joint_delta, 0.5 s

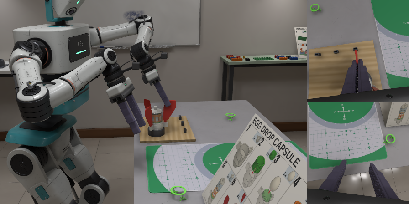R joints 60 56 -57 133 -121 97 68, 439 -225 167, 42 -1 -91, -3 -100 0, 60. L joints 104 26 -108 114 -110 80 106, 485 104 153, 43 11 -90, 25 -97 0, 3. Torso joints 330. Base. Camera 715 -1294 589, -20 94 -29, 98 20 -1

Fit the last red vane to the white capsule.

L489498494498491494504497 B500500500
